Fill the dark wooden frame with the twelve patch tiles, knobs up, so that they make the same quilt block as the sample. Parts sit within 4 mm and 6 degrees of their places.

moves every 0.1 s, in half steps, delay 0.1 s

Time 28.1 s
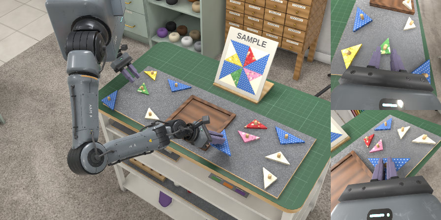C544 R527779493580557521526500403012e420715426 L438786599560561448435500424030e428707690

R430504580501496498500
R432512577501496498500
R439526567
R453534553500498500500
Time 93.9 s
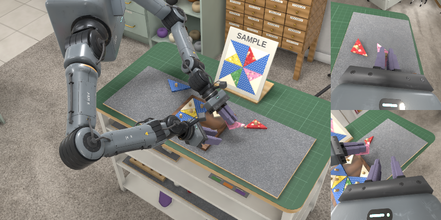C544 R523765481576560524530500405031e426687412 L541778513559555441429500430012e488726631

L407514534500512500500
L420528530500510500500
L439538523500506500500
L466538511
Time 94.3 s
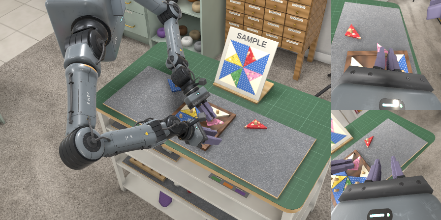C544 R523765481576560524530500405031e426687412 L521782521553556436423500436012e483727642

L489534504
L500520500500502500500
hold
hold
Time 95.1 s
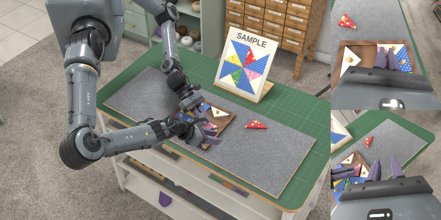C544 R523765481576560524530500405031e426687412 L517789522553556436422500437012e480728642

L498512499
L499508497
L498506495
L496504494
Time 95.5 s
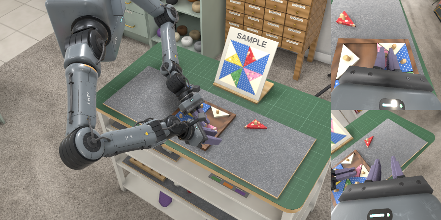C544 R523765481576560524530500405031e426687412 L516791522553556436423500436012e479729641

L497504497
hold
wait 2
L500500500499500502512
hold
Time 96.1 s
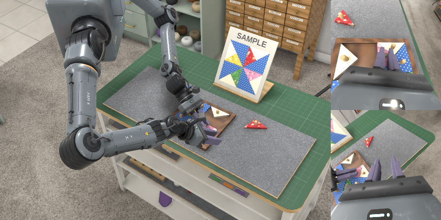C544 R523765481576560524530500405031e426687412 L516792521553556436423500436012e479730640

hold
hold
L500500500
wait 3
L500480500500500500506
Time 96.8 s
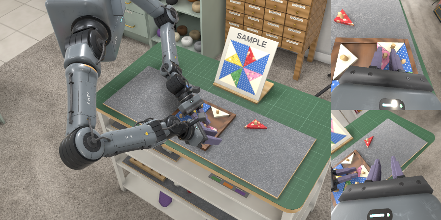C544 R523765481576560524530500405031e426687412 L516792521553556436423500436024e479730640

L504462500500498500500
L525462503501488498500
R500500500 L546472506500476500500
L559480505500468500500
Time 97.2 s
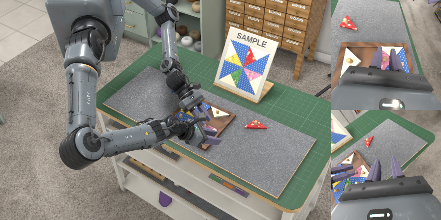C544 R523765481576560524530500405031e426687412 L518786522555556438425500433024e480729641

L566488506500464500500
L566494504500464500500
L567496507500464500500
L567498507501464498500
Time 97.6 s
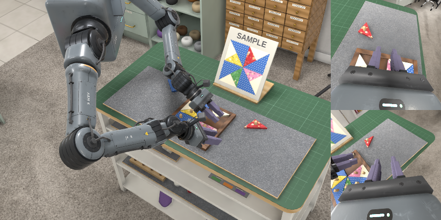C544 R523765481576560524530500405031e426687412 L532783523569556454445500417030e481731633

L567498507501464498500
L567500507500464500500
L566504506500464500500
L561506506500466500500
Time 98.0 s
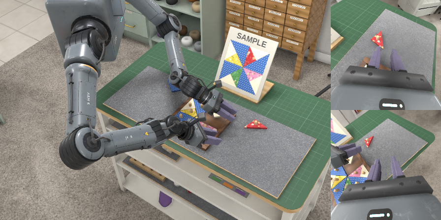C544 R523765481576560524530500405031e426687412 L547783524579556475470500405030e482732621

L553508504500472500500
L538512504501480498500
L522514504501486498500
L508510502
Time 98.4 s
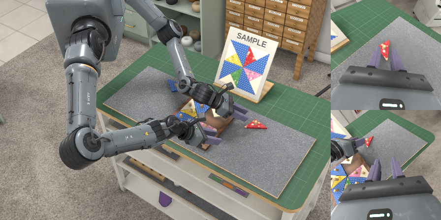C544 R523765481576560524530500405031e426687412 L559785525583555492490500400030e483731608

L502504501
hold
hold
L512508499500500500496
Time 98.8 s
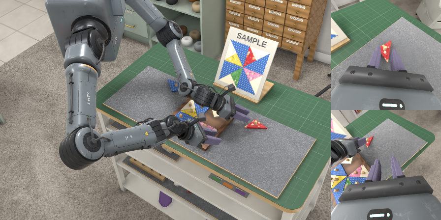C544 R523765481576560524530500405031e426687412 L560786526583555495493500400030e483731606

L525514498
L534518498
L535520496
L529522498
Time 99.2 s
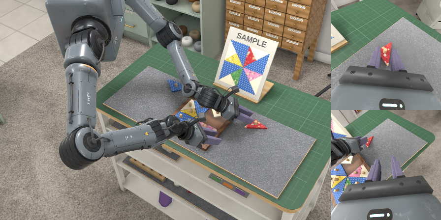C544 R523765481576560524530500405031e426687412 L565789525583555495494500400030e482730603

L521520498
L513516500
L507512499
L504506500
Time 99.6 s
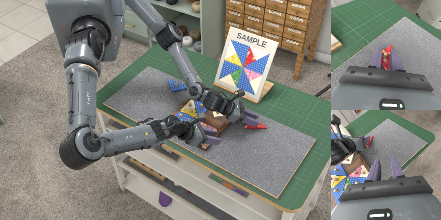C544 R523765481576560524530500405031e426687412 L570793525583555495493500400026e482730598

hold
hold
L500500500500500500474
hold
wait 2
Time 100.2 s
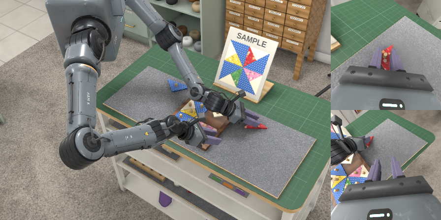C544 R523765481576560524530500405031e426687412 L570794525583555494493500400026e482729597

hold
hold
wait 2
L500480500
L499460502
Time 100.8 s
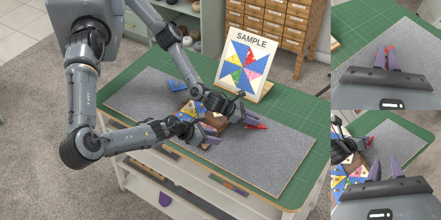C544 R523765481576560524530500405031e426687412 L570794525583555494493500400012e482729597

L497448503500506500500e509502544
L488446503500516500500
L480462506500526500500
L475478506500532500500
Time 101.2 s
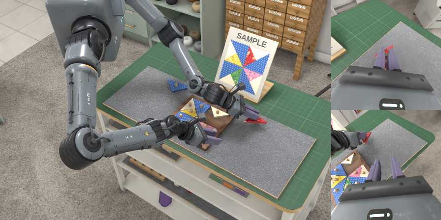C544 R523765481576560524530500405031e426687412 L569784525583555490488500401012e484730607

L471488506500536500500
L471492506498536499500
L471494506498536499500
L471494506500538500500
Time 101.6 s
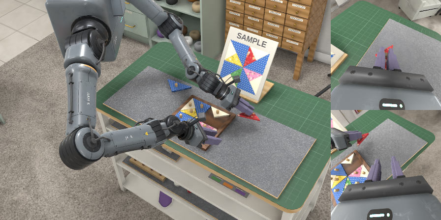C544 R523765481576560524530500405031e426687412 L563780527578555469463500407012e484730624

L471496506499538502500
L471498506499536502500
L471498506500536500500
L471498506500536500500
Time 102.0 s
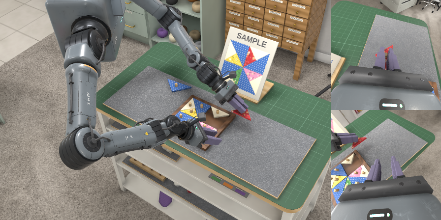C544 R523765481576560524530500405031e426687412 L556779528566555449439500421012e483728637

L471498506500536500500
L470500508500536500500e505482533
L470500508499538502500e505480528
L470500508499538502500
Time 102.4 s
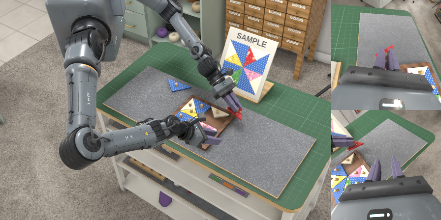C544 R523765481576560524530500405031e426687412 L549779530550555433420501441012e484724645

L472500509500536500500
L470502508500536500500
L468500507500536500500
L468500507500536500500
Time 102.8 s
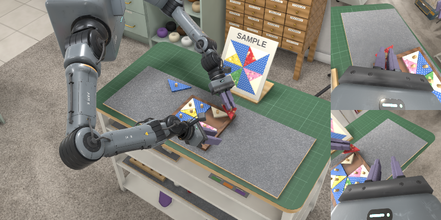C544 R523765481576560524530500405031e426687412 L542778532529555422406500465012e487719650

L470502508500536500500
L472502509500536500500
L469504510502536501500
L467504509501536503500
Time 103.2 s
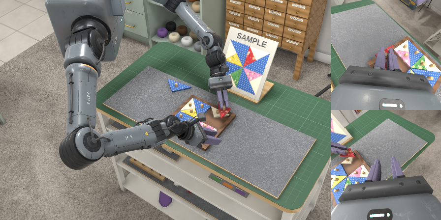C544 R523765481576560524530500405031e426687412 L535779533507555417400501492012e491714650

L468504507499536502500
L470504508500536500500
L469506510500536500500
L469506510500536500500
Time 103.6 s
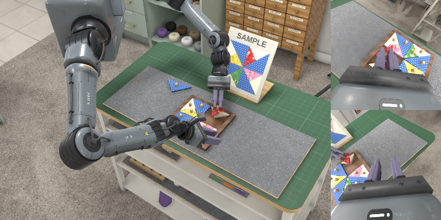C544 R523765481576560524530500405031e426687412 L528780535484555418402500520012e496709647

L469508510500536500500
L469512510500536500500
L472518509502532501500
L477524507502528501500
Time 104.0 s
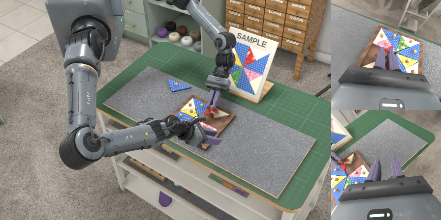C544 R523765481576560524530500405031e426687412 L521782538462554425411500546012e502705639

L487530505500516500500e515490463
L496530500e509494480
L499520502
hold
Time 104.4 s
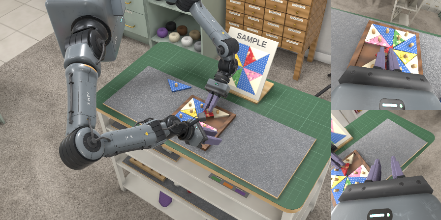C544 R523765481576560524530500405031e426687412 L518788539452555431418500557012e505702631

hold
hold
L500504500
L502508501500496500500
L502512501e499500502
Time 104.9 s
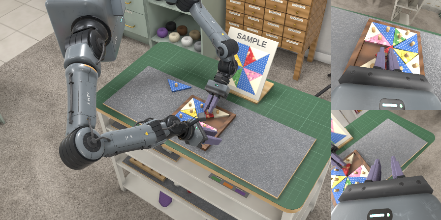C544 R523765481576560524530500405031e426687412 L518789539453555431418500557012e505703631

L501512503e503496497
L503508503
L504506506
L502504505
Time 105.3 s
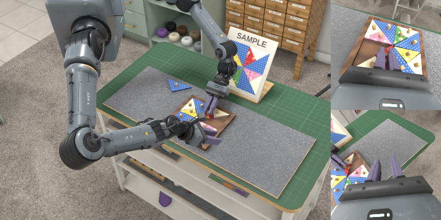C544 R523765481576560524530500405031e426687412 L519791539454555430417500555012e505703631

L501504503
hold
hold
L502500501500500500512
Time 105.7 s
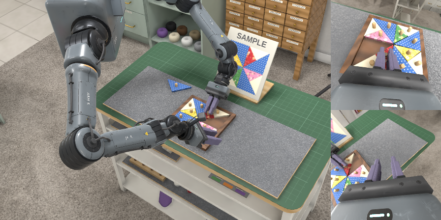C544 R523765481576560524530500405031e426687412 L519792540454555430417500555012e505703630

hold
hold
hold
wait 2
L498500499
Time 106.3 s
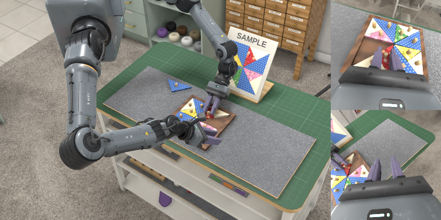C544 R523765481576560524530500405031e426687412 L519792540454555430417500555024e505703630

hold
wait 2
L500480500500500500506
L498462504500498500500
L487464523501488498500
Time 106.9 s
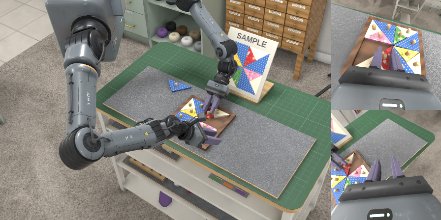C544 R523765481576560524530500405031e426687412 L519789540454555430417500555024e506702631

L472474542503476499500
L463484556502468501500
L462490559502464501500
L462492559501464498500
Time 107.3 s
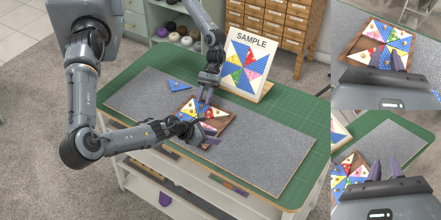C544 R523765481576560524530500405031e426687412 L513784550469556424407500538030e499701652

L462494559501464498500
L461496561502464501500
L461498561502464501500
L462498559502464501500
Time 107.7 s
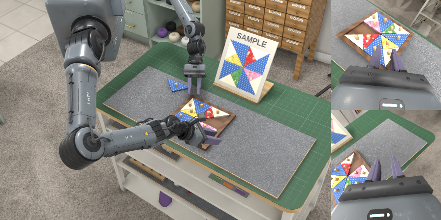C544 R523765481576560524530500405031e426687412 L504783563491558419401500511030e482701674

L462498559502464501500
L461500561502464501500
L461502561501464498500
L461502561501464498500
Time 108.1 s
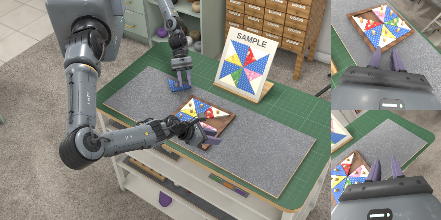C544 R523765481576560524530500405031e426687412 L496782577514559421401500483030e465696687

L461504561502464501500
L461504561502464501500
L462506559502464501500
L463508556502466501500
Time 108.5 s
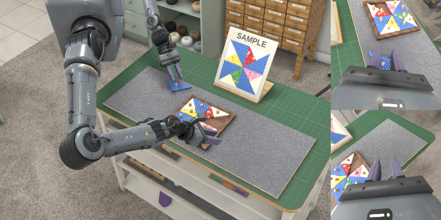C544 R523765481576560524530500405031e426687412 L487783591535561428410500456030e451690695

L469510548502472501500
L480512535500478500500
L487514523500486500500
L493510510500494500500
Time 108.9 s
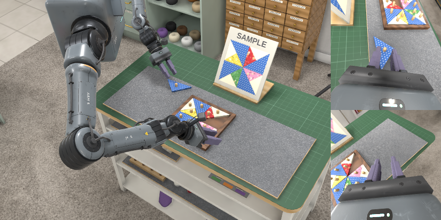C544 R523765481576560524530500405031e426687412 L481786600547562437420500440030e445688697

hold
hold
L500500500
L501502498500500500496
L508506488
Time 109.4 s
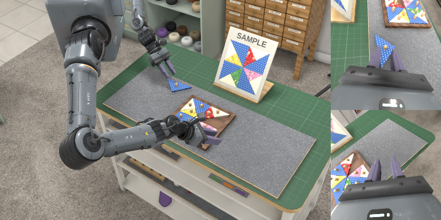C544 R523765481576560524530500405031e426687412 L481786601548562438421500439030e444689697

L516512479
L521520474
L521522472
L517522477
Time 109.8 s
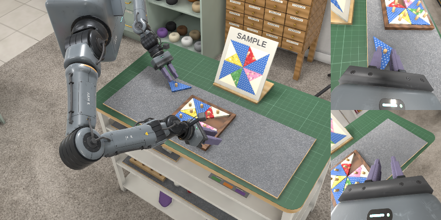C544 R523765481576560524530500405031e426687412 L484790597548561438421500438026e447694695

L515520483
L509516489
L505510494
L501506498
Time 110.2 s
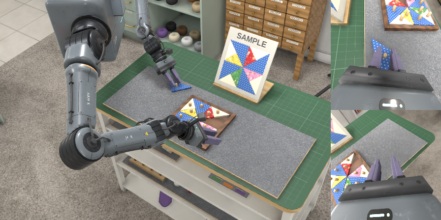C544 R523765481576560524530500405031e426687412 L487794593548561438421500439026e449699692

hold
hold
L500500500500500500474
hold
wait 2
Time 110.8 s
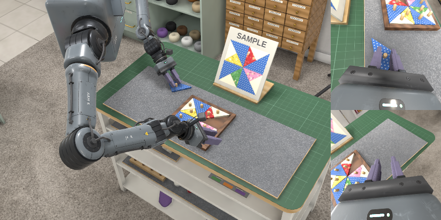C544 R523765481576560524530500405031e426687412 L487794593548562438421500438026e449700691

hold
hold
hold
hold
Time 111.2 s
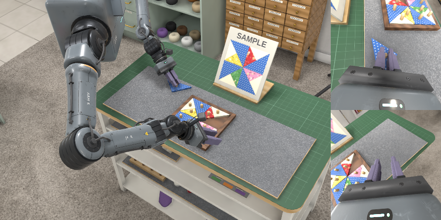C544 R523765481576560524530500405031e426687412 L487794593548562438421500438011e449700691

L500480500
L502460496
L509446489500496500500e505476509
L519442473500490500500
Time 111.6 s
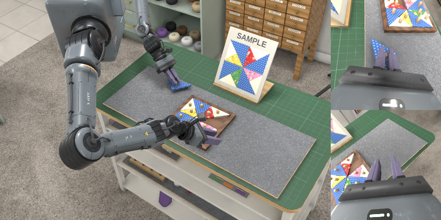C544 R523765481576560524530500405031e426687412 L487790592549562438421500438012e449697693

L535454448500484500500
L548472425500478500500
L554484415500476500500
L554490417500474500500
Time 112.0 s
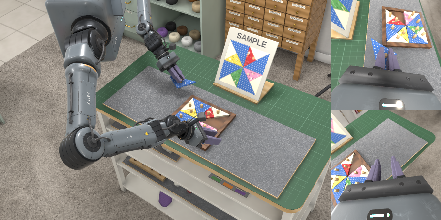C544 R523765481576560524530500405031e426687412 L494780582555562444429500430012e453703689

L553494419500474500500
L553496419500474500500
L554498417500474500500e532580396
L554500417501474498500e533572385
